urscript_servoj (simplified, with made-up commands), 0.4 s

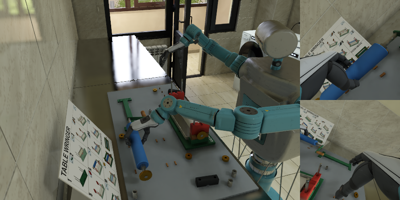R joints 137 89 -90 124 86 -80 52, 450 -371 253, 18 21 -96, 97 -21 13, 94, tips 15 -8 124, 21 101 126, 4 102 126. L joints 103 4 -95 53 51 -58 64, 742 27 91, 24 0 -97, -97 0 -24, 41, tips 15 -18 125, 22 -74 125, 4 -75 126. Torso joints 239. Base. Camera 851 747 713, -20 -84 -50, -97 25 -2
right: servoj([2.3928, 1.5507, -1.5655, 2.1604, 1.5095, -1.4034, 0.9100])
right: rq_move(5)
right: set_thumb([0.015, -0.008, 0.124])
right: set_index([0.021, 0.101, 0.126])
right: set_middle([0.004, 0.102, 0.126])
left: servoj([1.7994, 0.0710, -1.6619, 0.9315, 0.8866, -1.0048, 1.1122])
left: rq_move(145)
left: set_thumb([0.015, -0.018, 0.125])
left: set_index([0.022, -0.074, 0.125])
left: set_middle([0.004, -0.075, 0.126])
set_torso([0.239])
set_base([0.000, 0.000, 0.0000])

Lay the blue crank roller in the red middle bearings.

right: servoj([2.3958, 1.5530, -1.5626, 2.1607, 1.5123, -1.4068, 0.9078])
right: rq_move(6)
right: set_thumb([0.015, -0.008, 0.125])
right: set_middle([0.004, 0.101, 0.126])
left: servoj([1.9561, -0.0149, -1.5763, 0.9260, 0.9870, -1.1887, 1.0608])
left: rq_move(184)
left: set_thumb([0.018, -0.053, 0.113])
left: set_index([0.021, -0.052, 0.119])
left: set_middle([0.005, -0.062, 0.122])
set_torso([0.237])
set_base([0.000, 0.000, -0.0001])
